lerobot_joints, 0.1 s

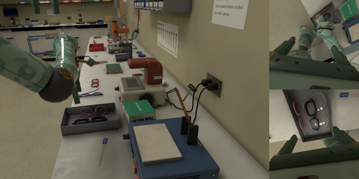R joints 41 22 -51 95 88 -132 141, 442 -141 1064, 7 -5 -100, -68 -73 -1, 110. L joints 118 -5 -95 70 -100 114 -143, 404 -82 1395, 0 0 -100, 0 -100 0, 110. Torso joints 553. Camera -45 -800 1412, 74 55 -39, 59 -81 -3
{"right_j1.pos": 41.2, "right_j2.pos": 21.9, "right_j3.pos": -51.0, "right_j4.pos": 95.1, "right_j5.pos": 87.7, "right_j6.pos": -131.6, "right_j7.pos": 140.6, "right_grip.pos": 100, "left_j1.pos": 118.1, "left_j2.pos": -4.6, "left_j3.pos": -94.6, "left_j4.pos": 70.1, "left_j5.pos": -99.7, "left_j6.pos": 113.9, "left_j7.pos": -143.1, "left_grip.pos": 100, "t1.pos": 553.4}

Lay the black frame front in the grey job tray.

{"right_j1.pos": 42.8, "right_j2.pos": 22.3, "right_j3.pos": -51.5, "right_j4.pos": 95.9, "right_j5.pos": 91.0, "right_j6.pos": -134.1, "right_j7.pos": 143.3, "right_grip.pos": 100, "left_j1.pos": 118.1, "left_j2.pos": -4.6, "left_j3.pos": -94.6, "left_j4.pos": 70.1, "left_j5.pos": -99.7, "left_j6.pos": 113.9, "left_j7.pos": -143.1, "left_grip.pos": 100, "t1.pos": 553.3}
